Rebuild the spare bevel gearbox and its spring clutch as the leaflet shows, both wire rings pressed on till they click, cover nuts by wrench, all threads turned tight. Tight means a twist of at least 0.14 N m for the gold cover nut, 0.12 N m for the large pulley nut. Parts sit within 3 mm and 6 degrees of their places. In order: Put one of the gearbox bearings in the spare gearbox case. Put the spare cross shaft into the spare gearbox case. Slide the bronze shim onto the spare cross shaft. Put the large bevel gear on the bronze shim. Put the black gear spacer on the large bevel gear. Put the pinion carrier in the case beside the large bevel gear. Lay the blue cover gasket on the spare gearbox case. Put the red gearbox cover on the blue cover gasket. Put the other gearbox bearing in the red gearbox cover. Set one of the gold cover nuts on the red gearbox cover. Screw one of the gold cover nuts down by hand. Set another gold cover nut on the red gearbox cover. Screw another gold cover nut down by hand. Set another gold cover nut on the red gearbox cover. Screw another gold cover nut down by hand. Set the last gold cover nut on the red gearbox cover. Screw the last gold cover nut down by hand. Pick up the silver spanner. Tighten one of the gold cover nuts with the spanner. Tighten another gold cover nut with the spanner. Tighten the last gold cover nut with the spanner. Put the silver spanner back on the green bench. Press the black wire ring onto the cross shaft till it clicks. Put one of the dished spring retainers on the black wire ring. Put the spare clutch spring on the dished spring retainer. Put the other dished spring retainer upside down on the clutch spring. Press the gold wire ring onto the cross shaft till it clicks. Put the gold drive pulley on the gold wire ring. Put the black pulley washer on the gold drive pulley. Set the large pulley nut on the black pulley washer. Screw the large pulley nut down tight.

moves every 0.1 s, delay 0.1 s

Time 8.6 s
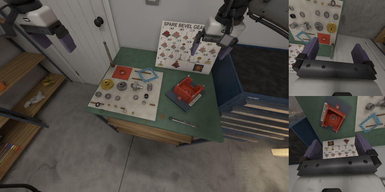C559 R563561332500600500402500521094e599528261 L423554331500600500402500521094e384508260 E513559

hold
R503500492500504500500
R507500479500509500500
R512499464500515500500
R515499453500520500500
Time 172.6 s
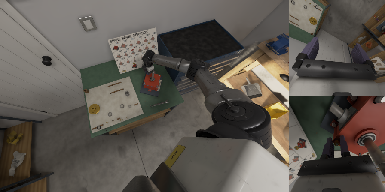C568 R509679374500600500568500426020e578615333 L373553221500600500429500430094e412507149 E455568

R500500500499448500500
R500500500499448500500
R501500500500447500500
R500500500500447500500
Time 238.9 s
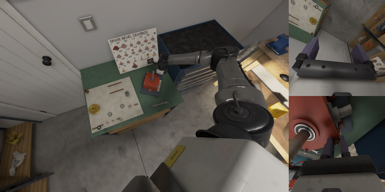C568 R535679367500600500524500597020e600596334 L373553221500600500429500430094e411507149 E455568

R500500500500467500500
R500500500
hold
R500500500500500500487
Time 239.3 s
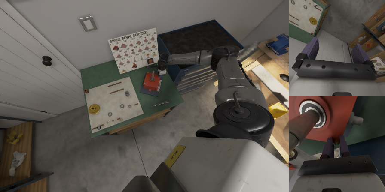C568 R535679367500600500485500599020e600596335 L373553221500600500429500430094e412507149 E455568

hold
hold
hold
hold
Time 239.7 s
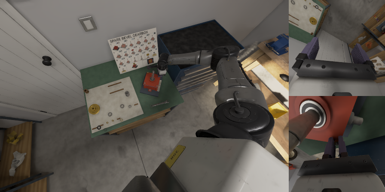C568 R535679367500600500485500599012e600596335 L373553221500600500429500430094e412507149 E455568

hold
R500500500500504500500
R500500500500522500500e499498501
R500500500500541500500
R500500500500551500500
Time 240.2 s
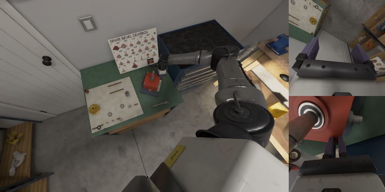C568 R535679367500600500506500600012e600595335 L373553221500600500429500430094e411507149 E455568

R500500500500552500500
R500500500500552500500
R500500500500553500500
R500500500500553500500
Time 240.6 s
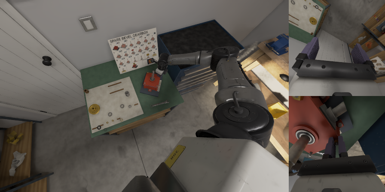C568 R535679367500600500573500569012e600597334 L373553221500600500429500430094e411507149 E455568

R500500500500553500500
R500500500500553500500
R500500500500553500500e500500500
R500500500500553500500
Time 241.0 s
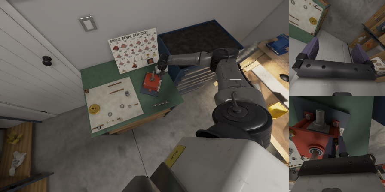C568 R535679366500600500600500499012e601598334 L373553221500600500429500430094e411507149 E455568

R500500500500553500500
R500500500500553500500
R500500500500550500500
R500499500500532500500
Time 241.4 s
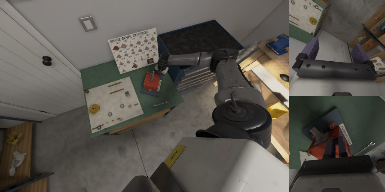C568 R535679367500600500572500430012e601599333 L373553221500600500429500430094e411507149 E455568

R500499500500512500500
R500499500500502500500
hold
R500499500500500500510
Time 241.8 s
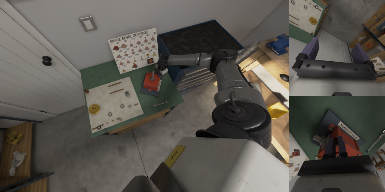C568 R535679367500600500557500418012e601599333 L373553221500600500429500430094e411507149 E455568

hold
hold
hold
hold
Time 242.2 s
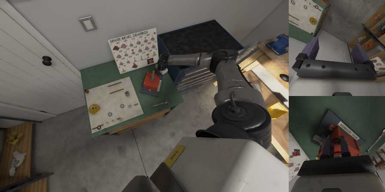C568 R535679367500600500557500418022e601599333 L373553221500600500429500430094e411507149 E455568

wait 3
R500487500
R500472500
R501459501
R501456501
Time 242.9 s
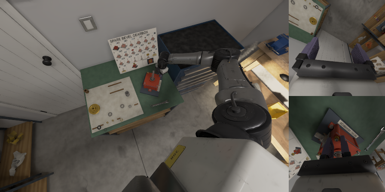C568 R535671367500600500557500418022e604595333 L373553221500600500429500430094e411507149 E455568

R500454500
R499454500
R497454498500498500500
R493459493500495500504
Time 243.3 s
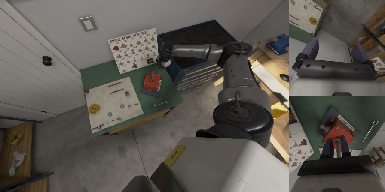C568 R535652367500600500557500418022e607587333 L373553221500600500429500430094e411507149 E455568

R480476480500486500500
R467495469499477500500e482506508
R459507461499472500500
R459509461500471500500
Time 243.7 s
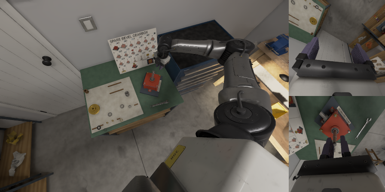C568 R525644357500600500575500434026e601589336 L373553221500600500429500430094e411508149 E455568

R459511460500471500500
R459512460500471500500
R459513461500471500500
R460513462500472500500
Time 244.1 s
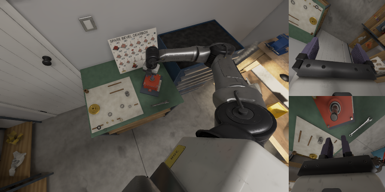C568 R508648341500600500596500470026e587597339 L373553221500600500429500430094e412507149 E455568

R460515461500472500500
R460516462500472500500
R460517462500472500500e455516498
R461518462499472500500
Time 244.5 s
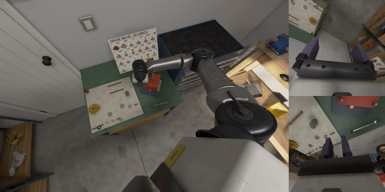C568 R491655325500600500599500511026e568606339 L373553221500600500429500430094e412507149 E455568

R461519463499473500500
R461520463500473500500
R461521463500473501500
R462522463500473501500
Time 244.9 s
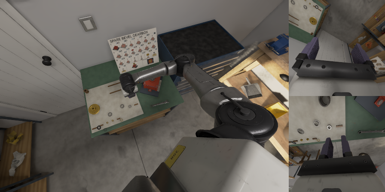C568 R474663309501600500587499549026e549612334 L373553221500600500429500430094e412507149 E455568

R463523463500473500500
R463524464500473500500
R462525464500474501500
R463525464500474501500
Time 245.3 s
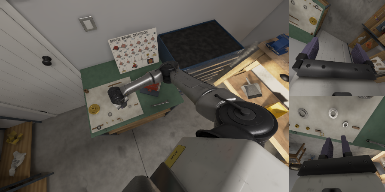C568 R458673294501600500561499579026e530617325 L373553221500600500429500430094e412507149 E455568

R464525464500474500500
R464525466500475500500
R468524470500478501500
R475523476500482501500
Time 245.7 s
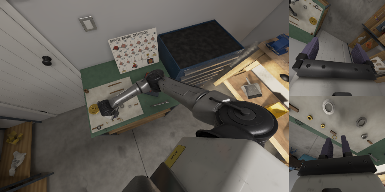C568 R443684280501600500529499596026e513620312 L373553221500600500429500430094e412507149 E455568

R486523485500489500500
R494521494
R499513499500499501500
hold
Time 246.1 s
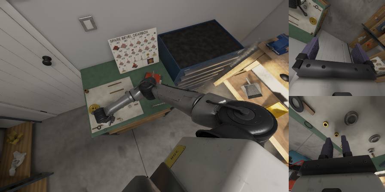C568 R438693274501600500515499599026e509623306 L373553221500600500429500430094e412507149 E455568

hold
R500500500
hold
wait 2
R500508500500501500500
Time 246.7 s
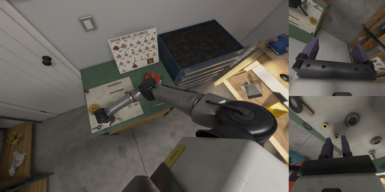C568 R438693274500600500515500599026e509623306 L373553221500600500429500430094e412507149 E455568

R500516499499502500500
R501519498
R500516499
R500509501
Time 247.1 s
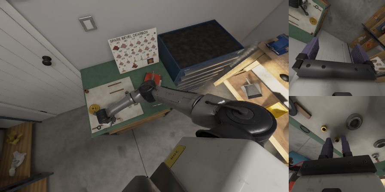C568 R438699274500600499517501599026e509625303 L373553221500600500429500430094e412507149 E455568

R500503500
hold
R500500500500500500481
hold
hold
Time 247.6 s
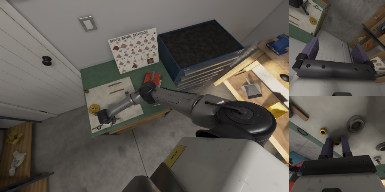C568 R438701274500600500517500599025e509626302 L373553221500600500429500430094e412507149 E455568

hold
hold
hold
hold
hold
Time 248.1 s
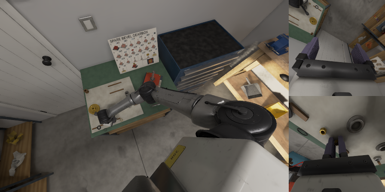C568 R438701274500600500517500599012e509626302 L373553221500600500429500430094e412507149 E455568

R502487502500499500500
R507474505500495500500
R519470516501486500500
R532474525500477499500
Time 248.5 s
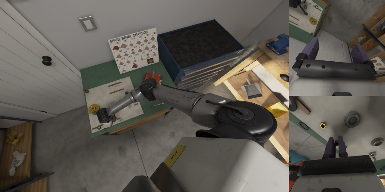C568 R441692276499600500508500600012e512622310 L373553221500600500429500430094e412507149 E455568

R541477530500471499500
R543478532500469499500
R543479532500468500500
R543480532499469499500
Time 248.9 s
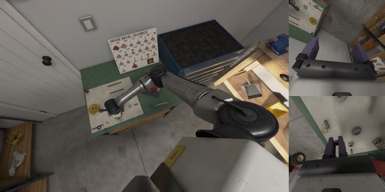C568 R458683289500600501465499594012e527613326 L373553221500600500429500430094e412507149 E455568

R544481533499468499500
R544482534500468499500e541470528
R544483534500468500500
R543483534500468500500
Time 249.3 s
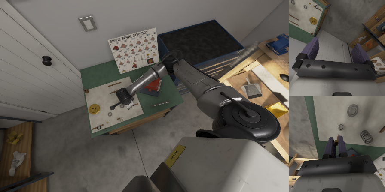C568 R476675303500600500427500569012e545601338 L373553221500600500429500430094e411507149 E455568

R544485533500468499500
R544486533500468499500
R544487533500468500500
R544488533500468500500
